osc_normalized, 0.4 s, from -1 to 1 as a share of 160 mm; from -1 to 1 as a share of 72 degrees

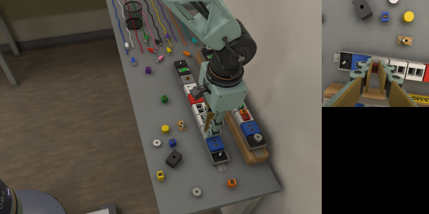R 819 -4 64, 1 0 -100, 0 100 0, 14. Base. Camera 532 -459 817, 16 60 -78, 97 -25 1

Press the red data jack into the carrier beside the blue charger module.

[0.000, 0.000, 0.012, 0.002, 0.002, 0.001, 0.66, 0.000, 0.000, 0.000]
